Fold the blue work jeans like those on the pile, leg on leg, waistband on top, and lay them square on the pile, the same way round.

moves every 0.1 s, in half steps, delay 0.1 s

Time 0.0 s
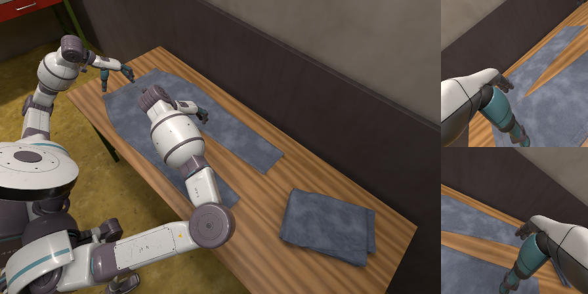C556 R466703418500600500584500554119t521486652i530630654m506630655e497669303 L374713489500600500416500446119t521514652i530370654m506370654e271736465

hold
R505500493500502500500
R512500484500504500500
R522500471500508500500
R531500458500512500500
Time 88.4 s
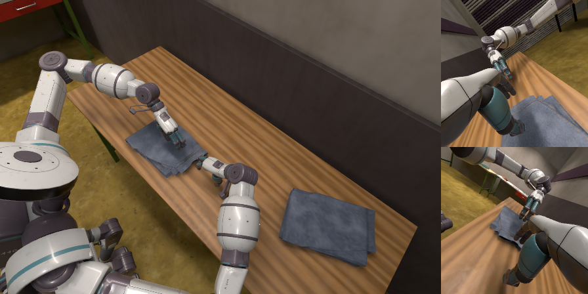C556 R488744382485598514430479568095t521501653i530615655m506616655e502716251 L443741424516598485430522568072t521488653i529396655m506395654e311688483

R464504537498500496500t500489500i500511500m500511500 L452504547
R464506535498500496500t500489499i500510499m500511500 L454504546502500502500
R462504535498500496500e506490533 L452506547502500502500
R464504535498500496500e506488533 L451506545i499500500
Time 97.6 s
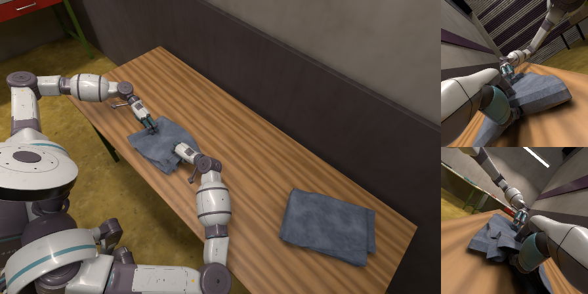C556 R450766418464586535438449560012t523548650i531579655m505581654e497746276 L408768458536587465438550560011t522455651i530424654m506423654e271706471

Li499519493
Lm500509497
hold
Lt503477492
Lm501509496
Lm501510496
hold
Lm500510496
hold
R499502504 L504506498
R499496504 L504500498
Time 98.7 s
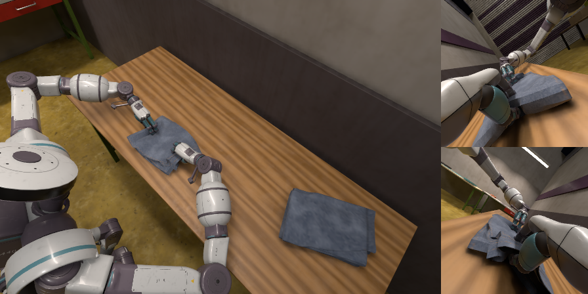C556 R450766418464586535438449560012t523548650i530578654m506581654e497746276 L408767458536586465438550560011t522455651i530425654m506424654e271706471

R497488506e505488505 L505492495
R495482507m500492497e507484507 L505482495t503476491i499519493
R495474505t502520493m500492497 L505476495
R495472505 L505472493i500519493
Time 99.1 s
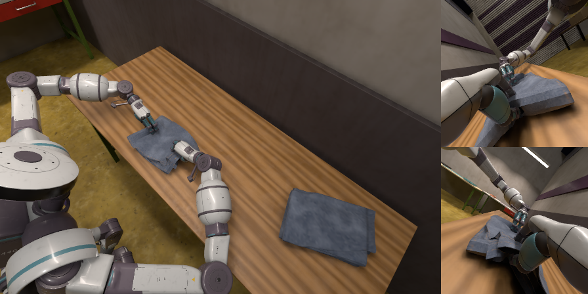C556 R449763419464586535438450560011t523547650i530578654m506580654e498743277 L409764457536587465438550560010t521455651i529425654m506425654e271706470

R495470505i499480493 L505470493
R495470505m500492497 L505470495i500519493m500509496
R495470505t502521492 L505470495
R495470505i499479493 L505470495
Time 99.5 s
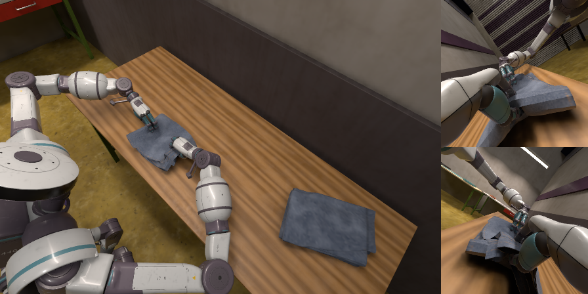C556 R448757420464586535438450560011t523547651i530578655m506580654e499741278 L410758456536587465438550560010t522455651i530426654m506425654e270706470

R495470505m501492497e505482509 L505470493t503475491i499519493
R495472507m501491497e505480509 L505470493
R495474507e503484510 L505472493
R495474505t502522492i500479492e503486508 L505474493i500520492m501510496
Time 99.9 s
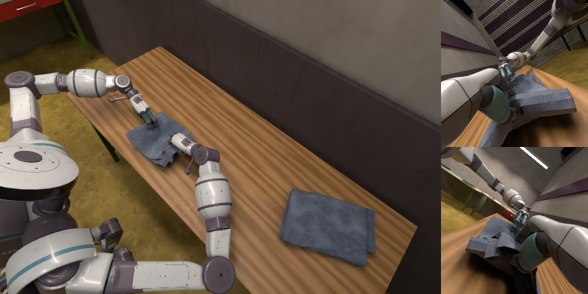C556 R447750422464586535438450560011t523547651i529578655m506579654e500737280 L411751455536587465438550560009t521455652i529426654m505425654e270705470

R494478503e503490508 L505480495t503474490
R496484502i500478492e503494506 L504484498
Ri499478492m500491496e501496504
Rt502523491 L500496500
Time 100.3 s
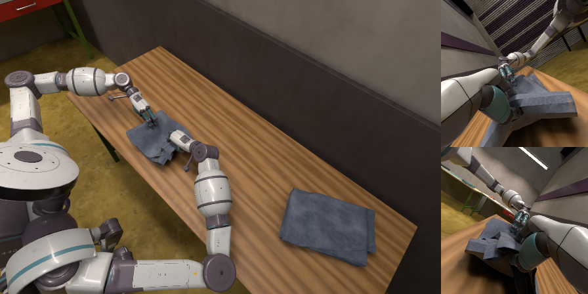C556 R446747422464586535438450560011t523547651i531577655m506579654e501735281 L412748454536587465438550560009t522455652i530426654m506425654e271705471

R500498500
hold
hold
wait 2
R500490500 L500488498
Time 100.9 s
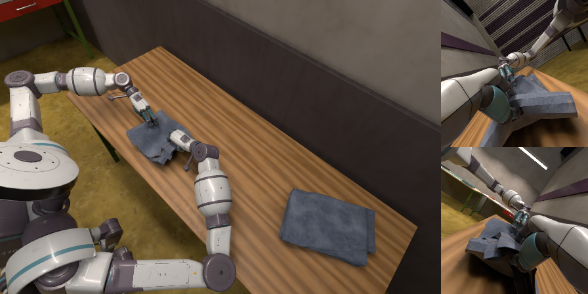C556 R446747423464586535438450560011t523547651i530577655m505579654e501735282 L412748454536587465438550560009t522455652i530426654m506425654e271704471

R498478500 L500478498
R498466500 L500466498
R498458500 L500460498
R498454500e507474507 L502456498
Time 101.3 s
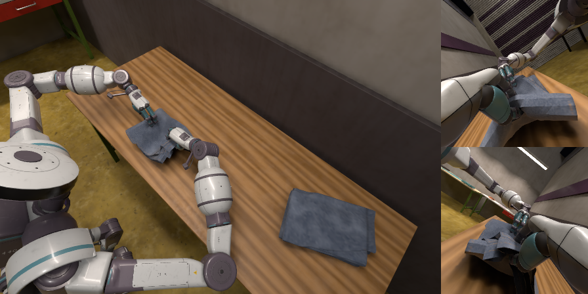C556 R446741423464586535438450560011t523547651i530577655m505579654e501732283 L413742454536587465438550560009t522455652i530426654m506425654e270704470

R498454500e507472507 L502454498
R498454500e505474507 L502452498
R498454500e503476508 L499454496
R498454500e503476508 L502454498
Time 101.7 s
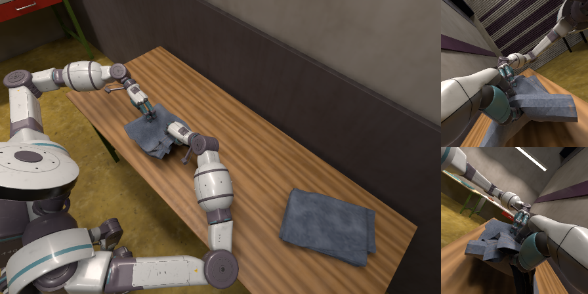C556 R445731423464586535438450560011t523547651i530577655m505579654e502726284 L413732453536587465437550560009t522455652i530426654m506425654e271703471

R498456500e503478510 L502456498
R500466500e503482508 L500466498
R500474500e502486504 L500474498
R500486500e501494504
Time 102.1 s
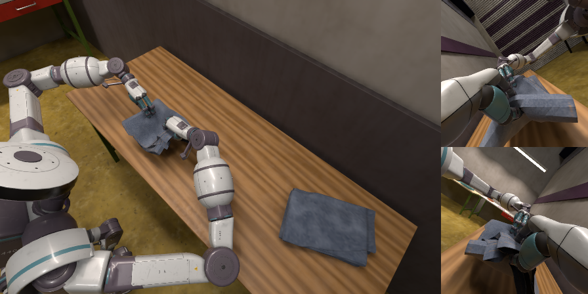C556 R445724423464587535438450560011t523547651i530577655m505579654e503722286 L413725453536587465437550560009t522455652i530426654m506425654e271702471

R500494500e500498502 L500494500
Re500498500 Li499521492
hold
hold
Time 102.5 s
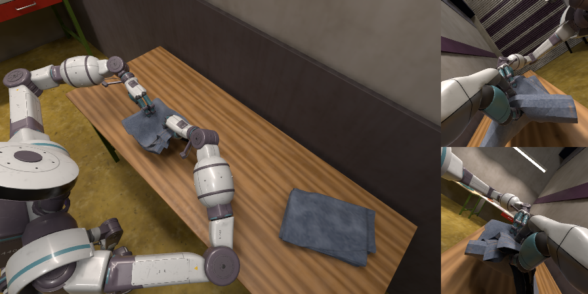C556 R445723424464586535438450560011t523547651i530577655m505579654e503722286 L414724453536587465437550560009t521455652i530426654m506426654e272702471

Lm501510496
hold
B500499500
Lm500510496 B500498501
B500496502
B500494502
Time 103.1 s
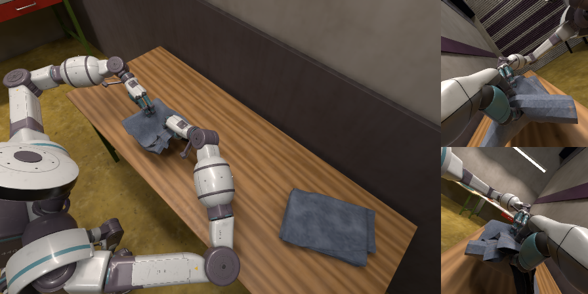C556 R445723423464586535438450560011t523547651i530577655m505579654e504722285 L414725453536587465437550560009t521456652i530426655m506426654e272702470

B500492502
B500491503
B500490504
B500488505
